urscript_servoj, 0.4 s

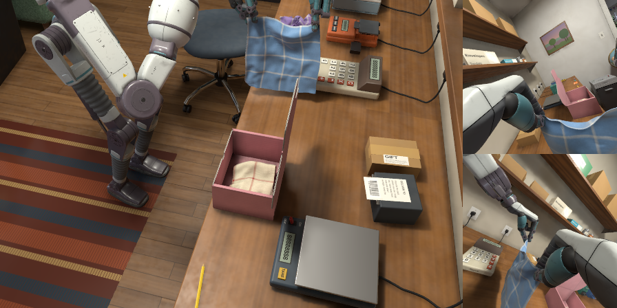R joints 58 11 -65 134 -31 -112 54, 559 82 1034, 52 -7 -85, 84 -10 53, 0, tips 21 47 154, 25 65 155, 9 56 79. L joints 119 56 -112 98 -8 24 97, 756 124 1036, 14 -53 -84, -41 74 -54, 0, tips 19 -47 154, 25 -64 155, 9 -55 79. Torso joints 476. Base. Camera 1005 -1024 1743, -28 60 -75, 91 42 0
servoj([1.0206, 0.1866, -1.1279, 2.3351, -0.5462, -1.9630, 0.9476]) # right
rq_move(255) # right
set_thumb([0.021, 0.047, 0.154]) # right
set_index([0.025, 0.065, 0.155]) # right
set_middle([0.009, 0.056, 0.079]) # right
servoj([2.0703, 0.9717, -1.9581, 1.7094, -0.1456, 0.4253, 1.6980]) # left
rq_move(255) # left
set_thumb([0.019, -0.047, 0.154]) # left
set_index([0.025, -0.064, 0.155]) # left
set_middle([0.009, -0.055, 0.079]) # left
set_torso([0.476])
set_base([0.000, 0.000, 0.0000])

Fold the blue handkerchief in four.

servoj([1.0211, 0.1845, -1.1286, 2.3335, -0.5495, -1.9666, 0.9478]) # right
set_thumb([0.023, 0.065, 0.147]) # right
set_index([0.028, 0.047, 0.148]) # right
set_thumb([0.023, -0.067, 0.147]) # left
set_index([0.028, -0.045, 0.147]) # left
set_middle([0.009, -0.056, 0.079]) # left
